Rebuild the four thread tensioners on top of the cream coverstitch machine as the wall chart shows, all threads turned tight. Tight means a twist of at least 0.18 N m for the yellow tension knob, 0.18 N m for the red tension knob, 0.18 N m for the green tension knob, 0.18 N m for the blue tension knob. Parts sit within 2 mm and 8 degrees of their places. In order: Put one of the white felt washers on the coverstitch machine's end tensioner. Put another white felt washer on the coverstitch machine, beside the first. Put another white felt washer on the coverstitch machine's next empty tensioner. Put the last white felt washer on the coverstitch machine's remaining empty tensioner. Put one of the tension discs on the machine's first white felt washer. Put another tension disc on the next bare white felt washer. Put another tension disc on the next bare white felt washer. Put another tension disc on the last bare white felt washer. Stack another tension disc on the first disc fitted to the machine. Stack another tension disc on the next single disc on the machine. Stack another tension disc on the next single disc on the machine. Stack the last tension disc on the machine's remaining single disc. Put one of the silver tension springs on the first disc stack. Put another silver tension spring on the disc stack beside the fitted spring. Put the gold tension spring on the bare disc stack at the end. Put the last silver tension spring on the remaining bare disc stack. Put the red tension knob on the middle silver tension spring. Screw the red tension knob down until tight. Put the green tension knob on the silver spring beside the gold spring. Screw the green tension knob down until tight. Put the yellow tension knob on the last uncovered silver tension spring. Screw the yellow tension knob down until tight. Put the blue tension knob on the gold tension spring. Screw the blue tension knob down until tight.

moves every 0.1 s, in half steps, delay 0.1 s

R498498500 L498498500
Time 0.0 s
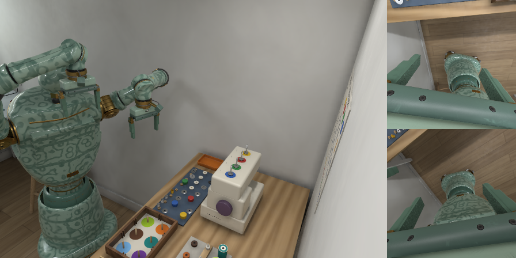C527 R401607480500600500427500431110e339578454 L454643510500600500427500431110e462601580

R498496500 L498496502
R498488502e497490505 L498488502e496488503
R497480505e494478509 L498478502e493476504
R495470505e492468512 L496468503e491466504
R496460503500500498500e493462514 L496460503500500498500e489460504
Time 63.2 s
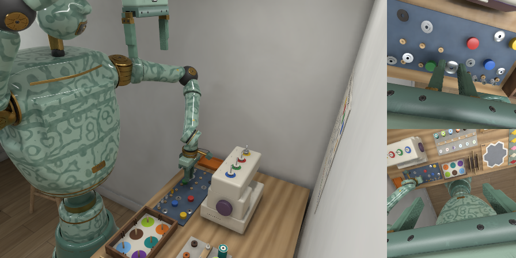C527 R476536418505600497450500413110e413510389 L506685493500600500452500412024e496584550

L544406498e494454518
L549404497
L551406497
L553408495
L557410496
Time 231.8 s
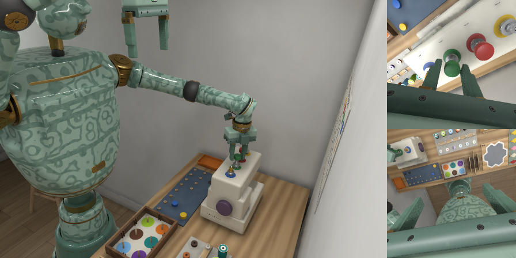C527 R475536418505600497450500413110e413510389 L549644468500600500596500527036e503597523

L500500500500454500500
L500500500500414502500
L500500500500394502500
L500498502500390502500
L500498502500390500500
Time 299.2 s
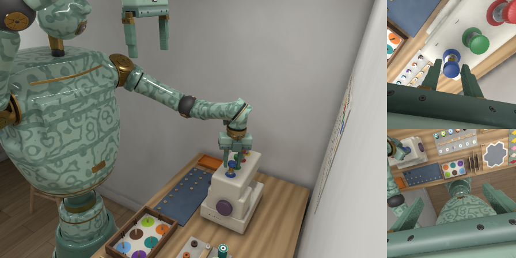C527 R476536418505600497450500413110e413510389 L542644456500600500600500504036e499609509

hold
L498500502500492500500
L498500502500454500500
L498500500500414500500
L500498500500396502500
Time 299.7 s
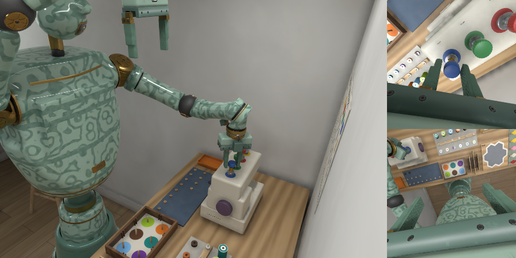C527 R476536418505600497450500413110e413510389 L542644456500600500597500526035e500609510

L500498500498392502500
L500500500498392502500e505490509
L498500502500390502500
L498498500500390502500
L498498500500390500500
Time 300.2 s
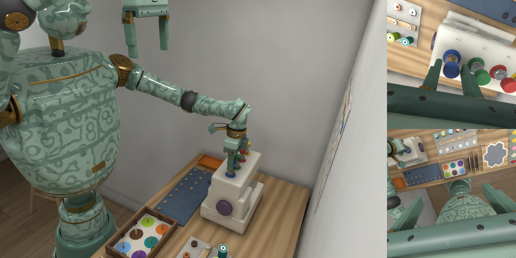C527 R476536418505600497450500413110e413510389 L542644456500600500531500595035e501605513

L500498500500390502500
L500500500500392502500e504490504
L500498502500392502500
L498500502500390502500
L498498500500390502500
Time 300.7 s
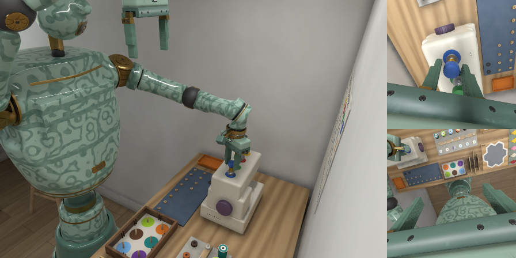C527 R476536417505600497450500413110e413510390 L542644456500600500437500577035e503601515

L498498500500390502500
L500498500500390502500
L500500500500392502500
L500500500500392502500e502490502
L498498500500390500500
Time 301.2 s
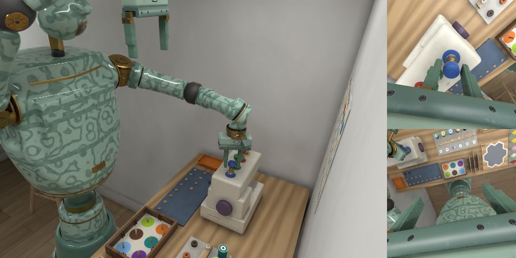C527 R476536418505600497450500413110e413510390 L542644456500600500401500488035e504596516

L498498500500390500500
L498498500500390502500
L500500502500392502500
L500500502500390502500
L498498500500392502500
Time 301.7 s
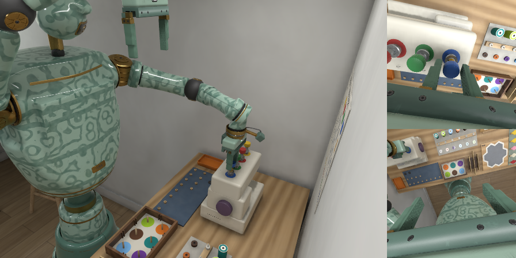C527 R476536418505600497450500413110e413510389 L542644456500600500457500410035e505592517

L498498500500390502500
L500498500500390500500
L500498500500390500500e499492506
L498500500498390500500
L498500500498400502500
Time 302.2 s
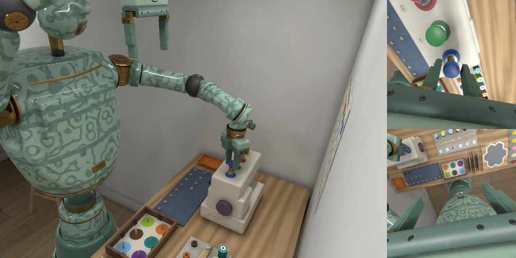C527 R476536418505600497450500413110e413510389 L542644456500600500553500415035e506589518

L500498500500436502500
L500498502500476500500
hold
hold
L498500500500500500482
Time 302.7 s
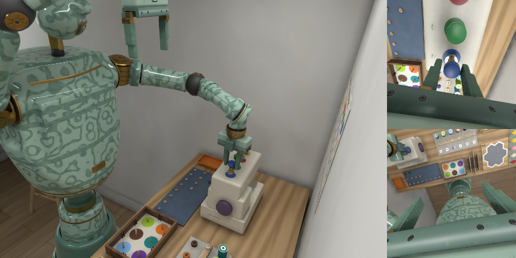C527 R476536418505600497450500413110e413510389 L542644456500600500581500442035e506587518

hold
hold
hold
L498500500500508500500
L498500500500546500500
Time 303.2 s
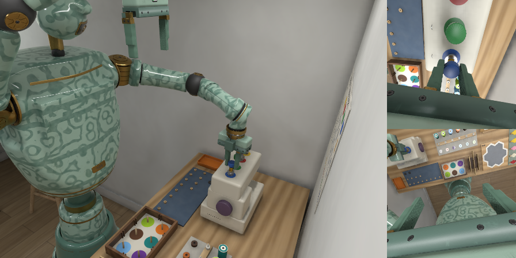C527 R476536418505600497450500413110e413510389 L542644456500600500581499441026e506587518

L498498500500586500500
L498498500500604498500
L498498500500608498500
L498498500500610498500
L498498500500610498500
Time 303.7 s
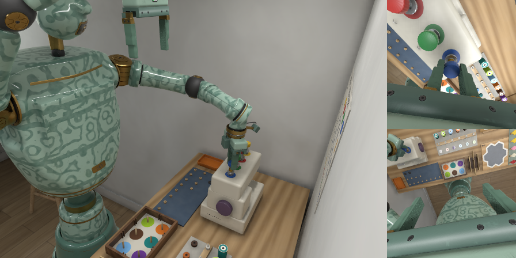C527 R476536417505600497450500413110e413510389 L542644456500600500514500401026e506590518

L498498500500610498500
L498498500500610498500
L498498500500610498500
L498498500500608498500
L498498500500608498500
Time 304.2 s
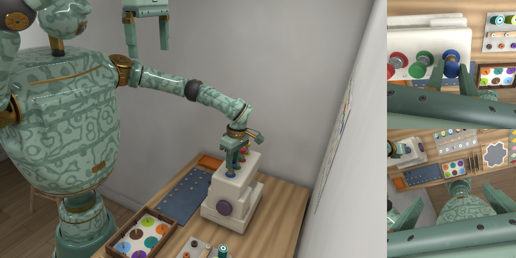C527 R476536418505600497450500413110e413510389 L542644456499600500424500435026e505593517

L498498500498610496500
L498498500498610496500
L498498500500610496500e494520495
L498498500500610496500
L498498500500610496500
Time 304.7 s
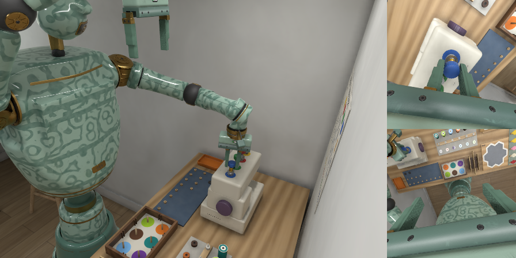C527 R476536418505600497450500413110e413510389 L542644456499600500404499529026e504597516

L498498500498608496500
L500498500498608496500
L500498500498610496500
L500498500496610496500
L500498500496610498500e490522495
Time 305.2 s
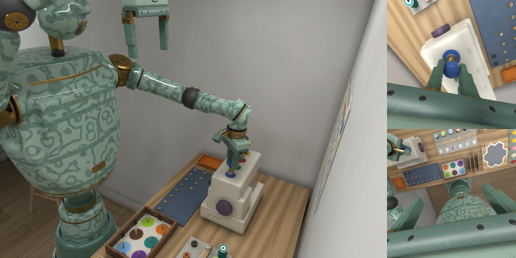C527 R476536417505600497450500413110e413510389 L542644456500600501473499596026e503601514

L498496500498610498500
L498496500498610498500
L498496500498610498500
L498496500498610500500
L498496500498608500500
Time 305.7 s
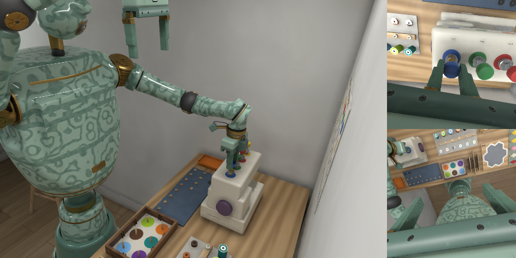C527 R476536417505600497450500413110e413510389 L542645456500600501574499567026e501606512

L500496500498610498500e491520489
L500496500498602498500
L500496500500566498500
hold
hold
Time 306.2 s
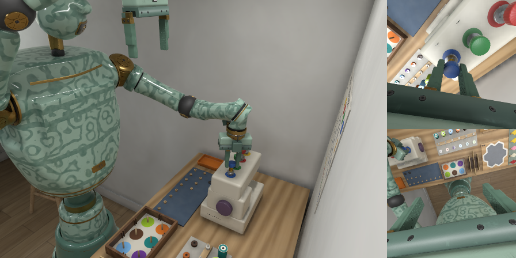C527 R476536418505600497450500413110e413510389 L542645456500600500600500505026e499609510

hold
L500496500500500500510
L500496500500500500509
L498498500
hold
L498500500500476500500
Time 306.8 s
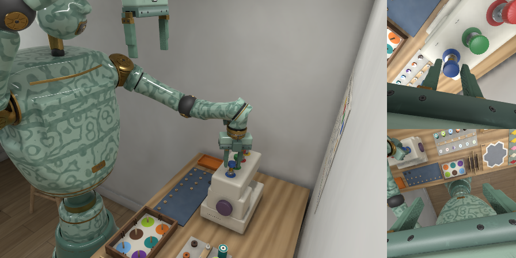C527 R476536418505600497450500413110e413510389 L542644456500600500600500504035e499609510

L498500500500434500500
L500498500500402500500
L500498502500392500500
L498500502500392502500e505490509
L500500500498390502500
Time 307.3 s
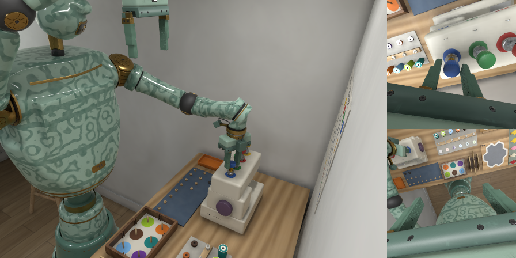C527 R476536418505600497450500413110e413510389 L542644456500600500579500561035e501606512

L500500500500390502500
L498498500500392502500
L498498500500392502500
L498498500500390502500
L500498500500390500500e504490504
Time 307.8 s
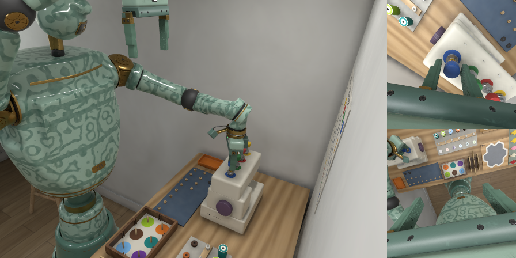C527 R476536418505600497450500413110e413510389 L542644456500600500491500600035e502602514

L500498500500390500500
L498500502500392502500
L498498502500392502500
L498500500500390502500
L500498500500390502500
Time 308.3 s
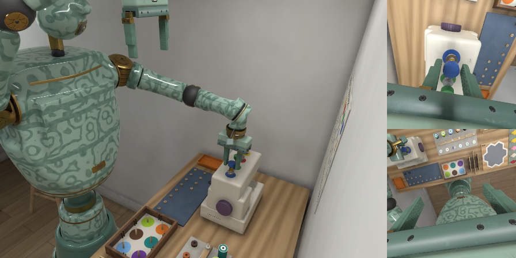C527 R476536418505600497450500413110e413510389 L542644456500600500411500546035e503599516

L500498500500390502500
L500498500500390500500
L498500500500390500500
L498498500498392502500e502492504
L498498502498392502500
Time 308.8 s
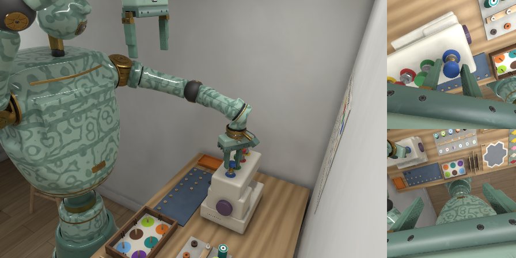C527 R476536418505600497450500413110e413510389 L542644456501600500414501449035e505594517

L498500502500390502500
L500500500500390502500
L500498500500390502500
L500498500500390500500
L498498500500390500500
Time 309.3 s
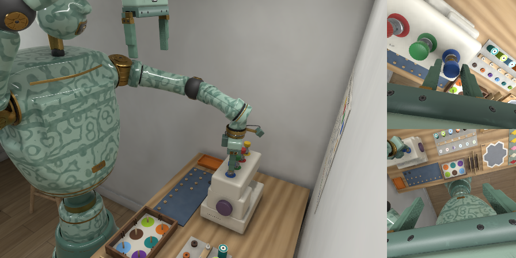C527 R476536417505600497450500413110e413510389 L542644456500600500496500400035e506591517

L498500500500392502500
L498500500500392502500
L500498500500416500500
L500498502500456500500
hold
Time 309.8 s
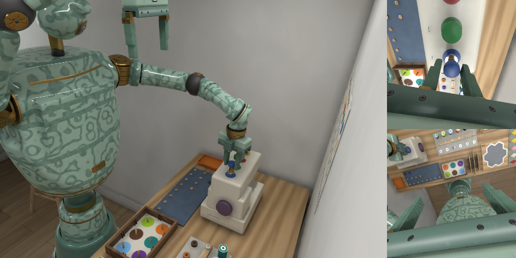C527 R476536418505600497450500413110e413510389 L542644456500600500578500438035e506587518

hold
hold
L498498498500502500482
hold
L498498500
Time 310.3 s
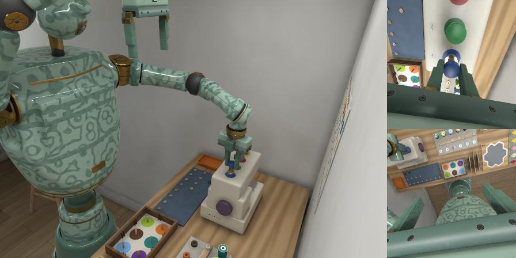C527 R476536418505600497450500413110e413510389 L542644456500600500581500442027e506586518

hold
L498498500498524500500
L498498500498566500500
L498498500500598498500
L498498500500608498500
L498498500498610498500
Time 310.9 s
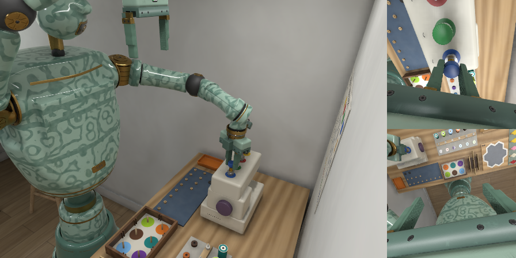C527 R476536418505600497450500413110e413510389 L542644456500600500551500414026e506588518

L498498500498610498500
L498498500498610498500e496522500
L498498500498610498500
L498498500498608498500
L498498500498608498500
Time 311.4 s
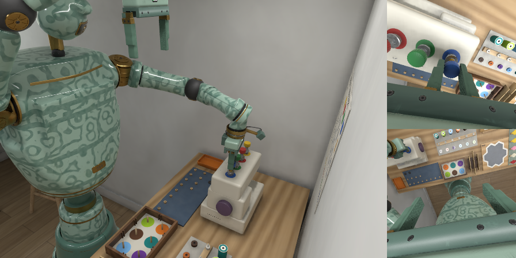C527 R476536418505600497450500413110e413510389 L542644456500600500455500411026e505593517

L498498500500610498500
L498498500500610498500
L498498500500610498500
L498498500500610498500
L498498500500610496500
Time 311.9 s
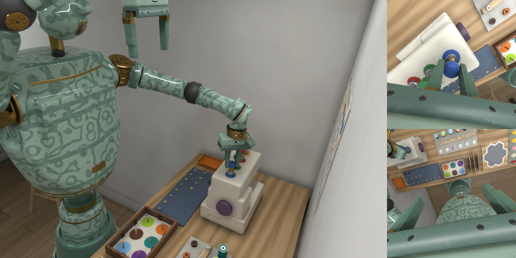C527 R476536418505600497450500413110e413510390 L542644456499600500401499490026e504596516

L498496500498608496500
L498496500498610496500
L498496500498610496500e493522493
L498496500498610496500
L498496500498610496500
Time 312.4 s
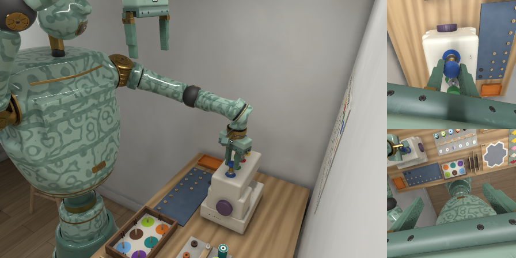C527 R476536417505600497450500413110e413510389 L542645456499600500438499578026e503600515

L498496500498610498500
L498496500498610498500
L498496500498608498500
L498496500498608498500
L498496500498610498500
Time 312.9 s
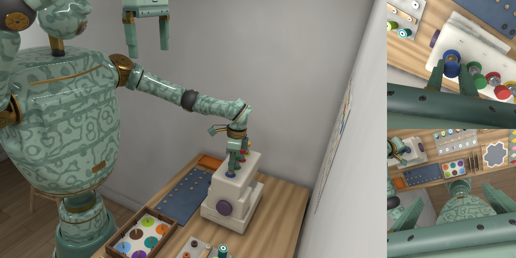C527 R476536417505600497450500413110e413510389 L542645456500600501533499595026e502604513

L498496500498610498500e491520491
L498496500498610498500
L500496500498610498500
L500496500498584498500
L500496500500542498500
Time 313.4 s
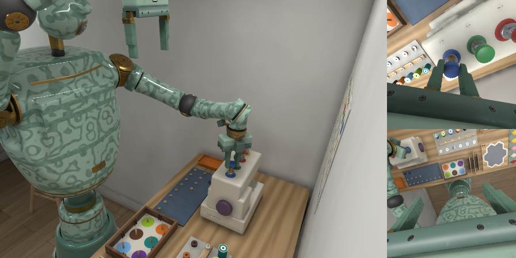C527 R476536418505600497450500413110e413510389 L542645456500600500597500523026e500608510

L500496500500512498500
hold
hold
L500496500500500498510
L500496500500500498509
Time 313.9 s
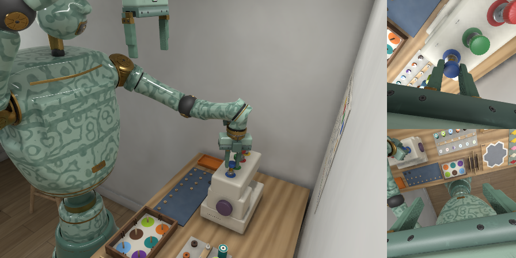C527 R476536418505600497450500413110e413510389 L542645456500600500600500504026e499609510

hold
hold
L498500500500476500500
L498500500500432502500
L498498500500400502500e505490509
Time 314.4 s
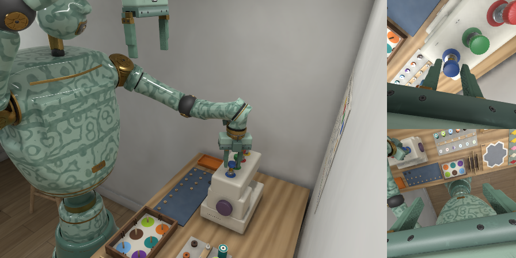C527 R476536418505600497450500413110e413510389 L542644456500600500599500510035e500608510

L500498502500390500500
L498500500500392500500
L500500500500392502500
L498498502498390502500
L498498502498390502500
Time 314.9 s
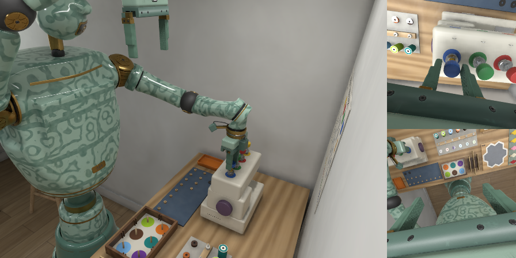C527 R476536418505600497450500413110e413510389 L542644456500600500549500587035e501605512

L498498500500390502500e504488504
L500500500500390502500
L500500500500390502500
L500498500500392502500
L498498500500390502500
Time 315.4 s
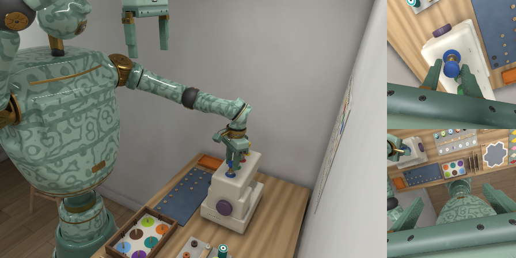C527 R476536417505600497450500413110e413510389 L542644456500600500453500588035e503601515

L498498500500390500500
L498500500500390502500
L500498500500392502500
L500498502500390502500e504490502
L500498502500390502500
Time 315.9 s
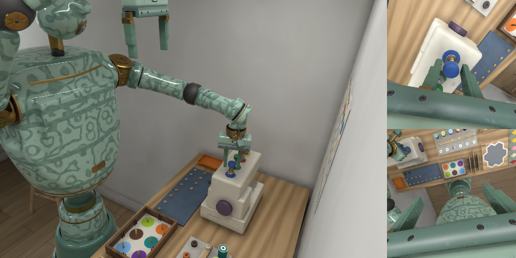C527 R475536418505600497450500413110e413510389 L542644455500600500400500508035e504596516

L498500500500392502500
L498500500500392502500
L498498500500392502500
L498498500500390502500
L500498500500388500500
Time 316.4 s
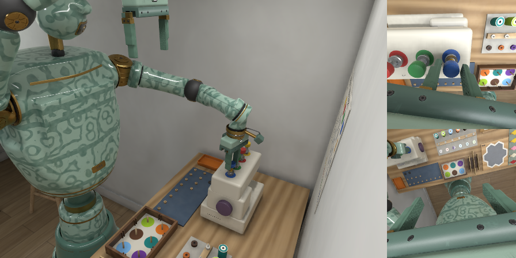C527 R476536418505600497450500413110e413510389 L542644456500600500440500420035e505593517

L500500502500390500500
L500498502500390500500
L498498500500392502500
L498498500498392502500
L498500500498390502500e502492502
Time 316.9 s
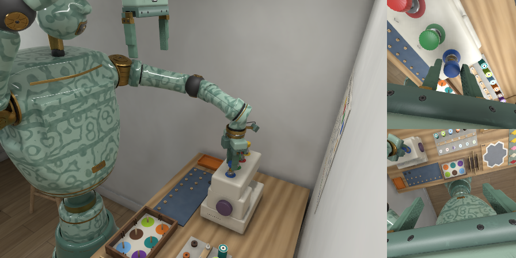C527 R476536418505600497450500413110e413510389 L542644456500600500544500410035e506588518

L500498500500414500500
L500498500500456500500
hold
hold
L498500502500502500482
